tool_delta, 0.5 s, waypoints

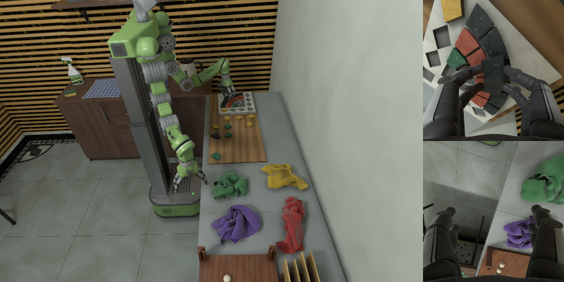R -159 950 740, 0 100 0, 96 0 28, 126, tips 18 -74 147, 18 74 147, -18 74 147, -18 -74 147. L 69 1057 1661, 12 98 -13, -62 18 77, 32, tips 18 24 147, 18 -24 147, -18 -25 146, -18 24 147. Base. Camera 1129, -4 68 74, 100 6 0

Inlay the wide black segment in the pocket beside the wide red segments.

R500500500500500500500i500500500m500500500r500500500 L487517502501499488485t500490497i500514496m500513496r500485495 B500500500
